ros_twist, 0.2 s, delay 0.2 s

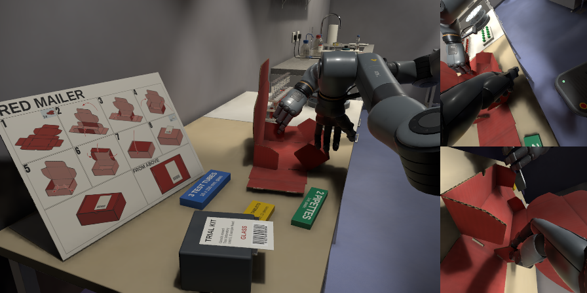R 620 -200 49, 48 9 -87, 6 99 14, 0, tips 13 42 122, 24 53 125, 6 45 64, -14 43 56. L 424 41 82, -5 27 -96, -17 95 27, 0, tips 67 -95 79, 27 -81 105, 6 -85 111, -16 -78 105. Base. Camera 354 867 404, 39 -85 -36, -91 -41 -1

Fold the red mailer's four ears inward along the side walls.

right_twist: {linear: {x: 0.000, y: 0.000, z: 0.000}, angular: {x: 0.00, y: 0.00, z: 0.00}}
right_gripper: {position: 0.000}
right_thumb: {thumb_x: 0.000, thumb_y: 0.000, thumb_z: 0.000}
right_index: {index_x: 0.000, index_y: 0.000, index_z: 0.000}
right_middle: {middle_x: 0.000, middle_y: 0.000, middle_z: 0.000}
right_ring: {ring_x: 0.000, ring_y: 0.000, ring_z: 0.000}
left_twist: {linear: {x: 0.084, y: 0.018, z: -0.002}, angular: {x: 0.00, y: 0.00, z: 0.00}}
left_gripper: {position: 0.000}
left_thumb: {thumb_x: 0.000, thumb_y: 0.000, thumb_z: 0.000}
left_index: {index_x: 0.000, index_y: 0.000, index_z: 0.000}
left_middle: {middle_x: 0.000, middle_y: 0.000, middle_z: 0.000}
left_ring: {ring_x: 0.000, ring_y: 0.000, ring_z: 0.000}
cmd_vel: {linear: {x: 0.000, y: 0.000}, angular: {z: 0.00}}
